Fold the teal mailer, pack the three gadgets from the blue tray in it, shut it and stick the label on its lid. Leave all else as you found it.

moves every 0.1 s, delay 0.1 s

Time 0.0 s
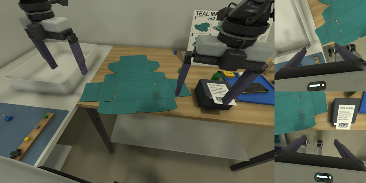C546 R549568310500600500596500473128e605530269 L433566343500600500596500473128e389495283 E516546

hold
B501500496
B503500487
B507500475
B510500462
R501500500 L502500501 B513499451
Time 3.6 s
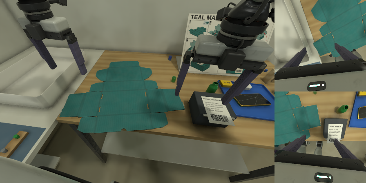C546 R549568310500600500596500473128e606530266 L433566343500600500596500473128e390495285 E516546

B500500563
B500500557
B500500550
L501500500 B500500542
B500500533
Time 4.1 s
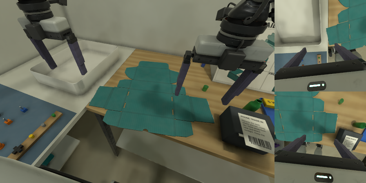C546 R549568310500600500596500473128e606530267 L433566343500600500596500473128e389495284 E516546

B500500524
R501500499 L501500501 B500500515
hold
hold
hold
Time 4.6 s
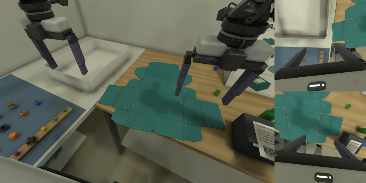C546 R549568310500600500596500473128e605530269 L433566343500600500596500473128e388495283 E516546

L500500500
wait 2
E497500
E479502
E448505
E417507
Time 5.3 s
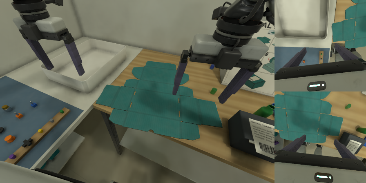C546 R545568312500600500597500477128e603530274 L428566340500600500597500477128e386495277 E513546

E399509
E400508
E422507
hold
hold
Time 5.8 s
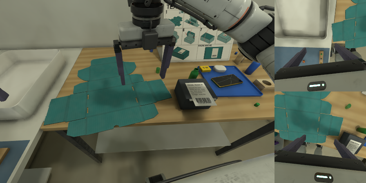C548 R502567324500600500597500525128e571529318 L385565295500600500597500525128e377494220 E485549

hold
hold
hold
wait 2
R498505490500514500460e505488498
R495510479500528500460e507477496
